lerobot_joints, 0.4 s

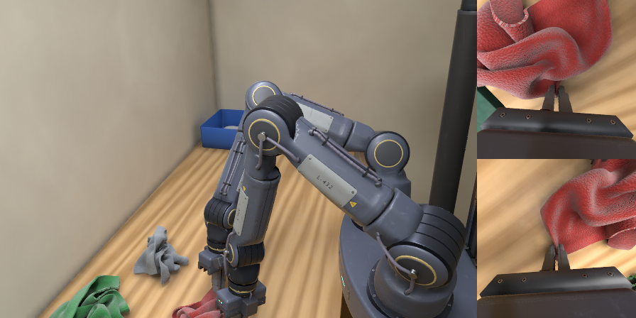R joints -1 67 15 93 -61 32 -82, 494 -44 14, 9 11 -99, 59 79 14, 5. L joints -29 63 -19 111 -41 13 10, 420 104 17, 11 9 -99, -75 -65 -14, 7. Torso joints 576. Base. Camera 287 847 809, 13 -90 -41, -99 -12 -5
{"right_j1.pos": -1.0, "right_j2.pos": 66.7, "right_j3.pos": 14.8, "right_j4.pos": 93.1, "right_j5.pos": -60.7, "right_j6.pos": 32.0, "right_j7.pos": -81.9, "right_grip.pos": 4, "left_j1.pos": -28.6, "left_j2.pos": 63.0, "left_j3.pos": -19.4, "left_j4.pos": 110.6, "left_j5.pos": -41.3, "left_j6.pos": 13.2, "left_j7.pos": 9.8, "left_grip.pos": 7, "t1.pos": 575.7, "forward.pos": 0.0, "left.pos": 0.0, "turn_left.pos": 0.0}

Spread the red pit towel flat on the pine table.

{"right_j1.pos": -1.0, "right_j2.pos": 67.0, "right_j3.pos": 14.9, "right_j4.pos": 92.6, "right_j5.pos": -60.6, "right_j6.pos": 32.2, "right_j7.pos": -82.1, "right_grip.pos": 4, "left_j1.pos": -28.0, "left_j2.pos": 63.6, "left_j3.pos": -19.3, "left_j4.pos": 110.0, "left_j5.pos": -41.4, "left_j6.pos": 13.2, "left_j7.pos": 9.5, "left_grip.pos": 5, "t1.pos": 575.1, "forward.pos": 0.0, "left.pos": 0.0, "turn_left.pos": 0.0}
